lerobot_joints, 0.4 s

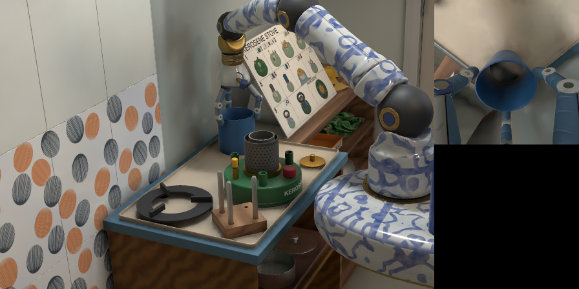R joints 19 54 -16 59 14 67 -49, 600 -277 907, 0 -1 -100, 97 25 0, 100, tips 0 -60 146, 50 28 146, -50 28 146. Torso joints 521. Base. Camera -292 1380 1610, 46 -80 -39, -88 -48 -6
{"j1.pos": 19.4, "j2.pos": 54.5, "j3.pos": -15.9, "j4.pos": 59.3, "j5.pos": 13.7, "j6.pos": 67.4, "j7.pos": -48.7, "grip.pos": 70, "thumb_x.pos": 0.0, "thumb_y.pos": -59.9, "thumb_z.pos": 146.4, "index_x.pos": 49.8, "index_y.pos": 27.9, "index_z.pos": 146.2, "middle_x.pos": -49.9, "middle_y.pos": 28.1, "middle_z.pos": 146.3, "t1.pos": 520.7, "forward.pos": 0.0, "left.pos": 0.0, "turn_left.pos": 0.0}

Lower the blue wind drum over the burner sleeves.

{"j1.pos": 19.4, "j2.pos": 54.5, "j3.pos": -15.9, "j4.pos": 59.3, "j5.pos": 13.7, "j6.pos": 67.4, "j7.pos": -48.7, "grip.pos": 58, "thumb_x.pos": 0.0, "thumb_y.pos": -47.9, "thumb_z.pos": 146.4, "index_x.pos": 31.8, "index_y.pos": 18.7, "index_z.pos": 145.2, "middle_x.pos": -32.1, "middle_y.pos": 18.8, "middle_z.pos": 145.2, "t1.pos": 520.7, "forward.pos": -0.1, "left.pos": 0.0, "turn_left.pos": 0.0}
